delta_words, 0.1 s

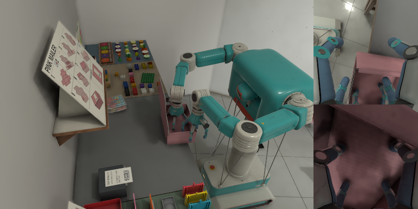R 112 927 956, 0 100 -1, 97 0 -24, 93, tips 0 -53 123, 57 0 122, 0 54 123, -57 0 123. L 194 861 805, -7 99 -16, -41 -17 -90, 100, tips 0 57 123, 57 0 123, 0 -57 123, -57 0 123. Base. Camera 1721, 0 64 77, 100 0 0

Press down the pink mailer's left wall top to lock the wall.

R down 16 away 3 tipaway 0 open 4t500497500i498500501m500501501r501500500 L left 8 up 23 near 7 cw 8 tipright 5 open 1t500500500i500500500m500500499r500500501 B500500500
